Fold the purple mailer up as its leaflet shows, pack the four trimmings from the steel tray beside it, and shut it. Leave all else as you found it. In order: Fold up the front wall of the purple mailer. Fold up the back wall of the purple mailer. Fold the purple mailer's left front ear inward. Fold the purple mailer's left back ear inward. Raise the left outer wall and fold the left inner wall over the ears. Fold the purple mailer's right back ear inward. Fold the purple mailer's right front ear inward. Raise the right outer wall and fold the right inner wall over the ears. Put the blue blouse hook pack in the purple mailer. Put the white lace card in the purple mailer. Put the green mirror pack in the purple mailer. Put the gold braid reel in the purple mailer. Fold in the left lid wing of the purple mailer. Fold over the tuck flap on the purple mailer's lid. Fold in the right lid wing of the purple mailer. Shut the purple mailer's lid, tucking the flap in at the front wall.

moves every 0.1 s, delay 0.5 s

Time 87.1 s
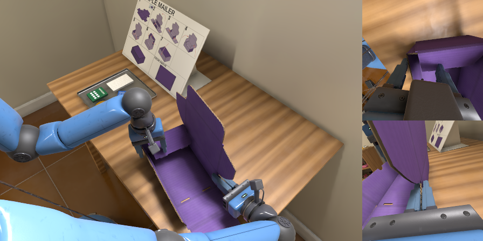C551 R524682344441521578580501560006e492633276 L476679363509600502598491520064e396644347

L504501504
L504501503
hold
hold
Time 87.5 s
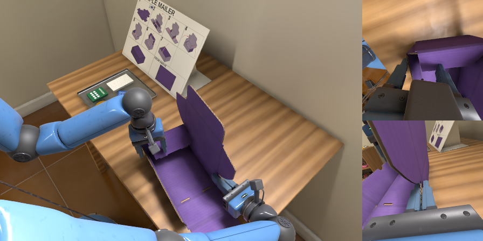C551 R524682344441521578580501560006e492633276 L476679363510599502597489520064e395644347

hold
hold
hold
hold
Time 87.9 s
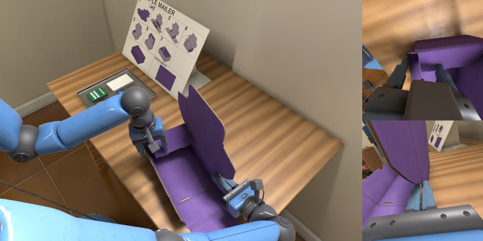C551 R525682345441521578580501560006e492633276 L477679364512599502597488520064e396644347

hold
L501500501500499498500
L501498502501497493500
L502496502502493489500
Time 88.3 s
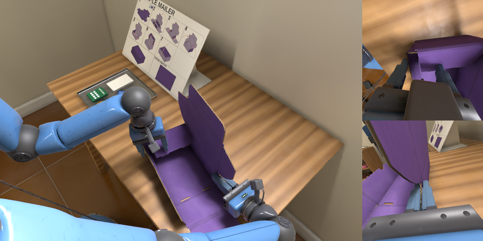C551 R525682345441521578580501560006e491633276 L477679364512599502597488520064e396644347

L506496500502484492503
L510498498502477497500
L510499496501474499500
L508500495500476500500
